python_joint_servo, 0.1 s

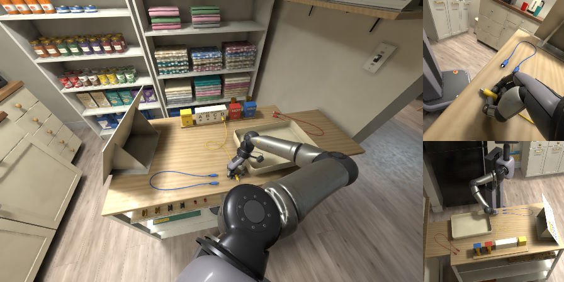R joints 95 128 59 106 117 75 115, 149 -392 850, -40 23 -89, 73 67 -15, 4, tips 14 27 91, 15 49 92, 5 36 63, -8 34 55. Torso joints 799. Base. Head -58 49. Camera 90 -68 1469, 35 -56 -75, -85 -52 0
arm.servo_j([1.657, 2.242, 1.033, 1.850, 2.041, 1.303, 2.009])
arm.gripper.move(0.004)
arm.move_thumb(0.014, 0.027, 0.091)
arm.move_index(0.015, 0.049, 0.092)
arm.move_middle(0.005, 0.036, 0.063)
arm.move_ring(-0.008, 0.034, 0.055)
torso.move(0.799)
base.move(0.000, 0.000, 0.000)
head.move(-1.020, 0.852)

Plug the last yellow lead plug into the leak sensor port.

arm.servo_j([1.656, 2.241, 1.030, 1.848, 2.039, 1.301, 2.009])
arm.gripper.move(0.000)
arm.move_thumb(0.015, 0.033, 0.087)
arm.move_index(0.016, 0.044, 0.088)
arm.move_middle(0.005, 0.036, 0.060)
arm.move_ring(-0.008, 0.034, 0.053)
